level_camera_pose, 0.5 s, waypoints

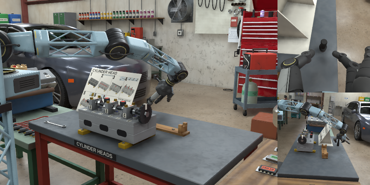R 91 449 1775, -49 77 42, 61 -4 79, 57, tips 0 -41 176, 30 125 157, 0 39 178, -30 125 157. Camera 524, 0 21 98, 100 0 0
R523612694451577542561496579057t500500500i500500500m500500500r500500500

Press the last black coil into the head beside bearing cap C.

R519617696451577542561496579057m500500499
